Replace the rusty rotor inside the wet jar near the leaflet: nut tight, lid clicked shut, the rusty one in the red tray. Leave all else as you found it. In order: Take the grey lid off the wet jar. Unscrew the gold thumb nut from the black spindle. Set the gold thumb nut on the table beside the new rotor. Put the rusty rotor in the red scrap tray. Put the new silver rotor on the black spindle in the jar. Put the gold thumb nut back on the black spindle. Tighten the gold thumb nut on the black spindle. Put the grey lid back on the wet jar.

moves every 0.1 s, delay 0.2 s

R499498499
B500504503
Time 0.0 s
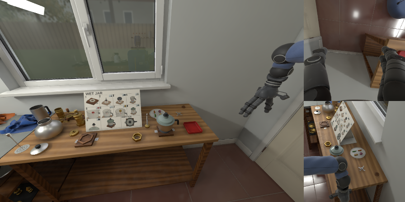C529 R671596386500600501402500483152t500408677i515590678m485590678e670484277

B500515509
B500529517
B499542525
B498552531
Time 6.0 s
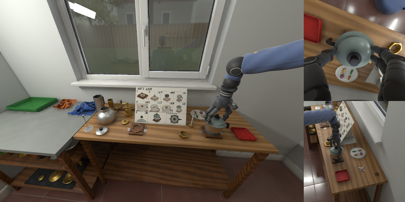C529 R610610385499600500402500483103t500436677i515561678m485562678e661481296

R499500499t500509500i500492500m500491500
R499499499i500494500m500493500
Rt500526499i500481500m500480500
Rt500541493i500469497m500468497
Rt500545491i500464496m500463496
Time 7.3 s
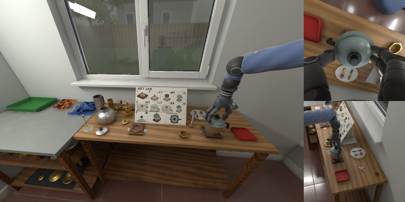C529 R610610385500600500402500483094t500443676i515559678m485560678e661481296

R499492499
R499494499
R499495499
hold
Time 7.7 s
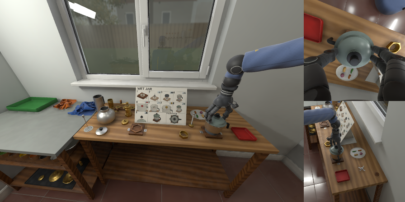C529 R610607385500600500402500483094t500443676i515559678m485560678e661480295

hold
hold
R499490498
R499482498
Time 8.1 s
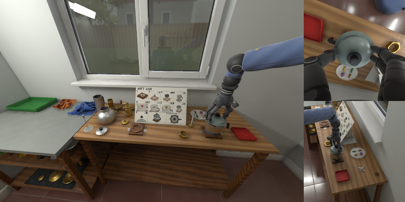C529 R610607385500600500402500483094t500443676i515559678m485560678e660479295

R494473499
R486469499
R471477498
R456490498
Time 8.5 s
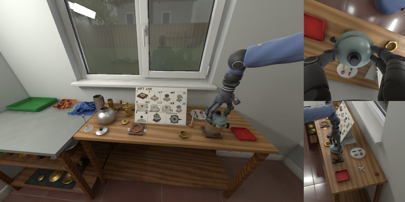C529 R609599385500600500401500483094t500443676i515559678m485560678e658475292

R450503499
R449511499
R450515497
R451516497
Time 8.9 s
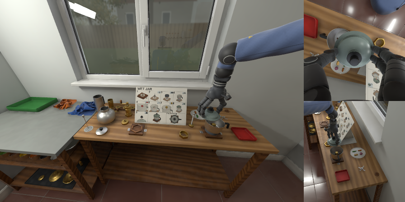C529 R593596385501600500402501483094t500443676i515559678m485560678e651470299

R449516497e485511534
R449516498e488519537
R449517498e481514536
R449517498e473507534
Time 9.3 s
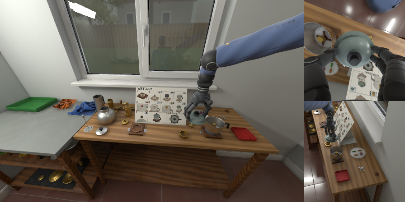C529 R569604384501600500402501483094t500443676i515559678m485560678e640472316

R450516498
R450516497e474514535
R451516498e479522536
R452517498e473518534
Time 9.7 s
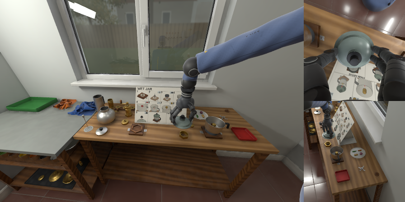C529 R547612383501600500402501483094t500443676i515559678m485560678e626474331

R455520498e468513530
R459524498e472521531
R473529498e486530529
R487531499e497532524
